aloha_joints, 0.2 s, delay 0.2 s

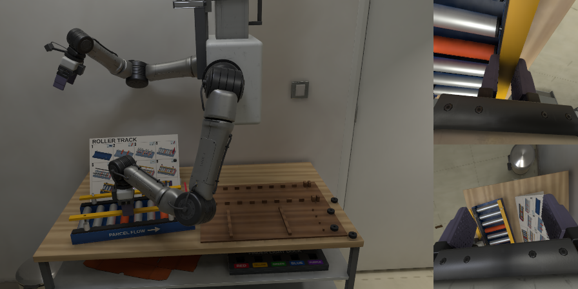R joints 77 18 -52 90 48 -107 52, 635 -90 540, 50 0 -87, 0 -100 0, 94. L joints 12 21 -36 108 25 -104 -131, 394 153 113, 0 0 -100, -14 99 0, 21. Torso joints 520. Base. Camera 95 1270 810, -2 -93 -37, -100 4 -3
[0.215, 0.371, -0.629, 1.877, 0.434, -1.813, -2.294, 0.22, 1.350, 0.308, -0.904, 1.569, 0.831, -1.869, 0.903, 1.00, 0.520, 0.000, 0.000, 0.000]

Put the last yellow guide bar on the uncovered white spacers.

[0.205, 0.370, -0.645, 1.826, 0.421, -1.752, -2.303, 0.16, 1.350, 0.308, -0.904, 1.569, 0.831, -1.869, 0.903, 1.00, 0.520, 0.000, 0.000, 0.000]
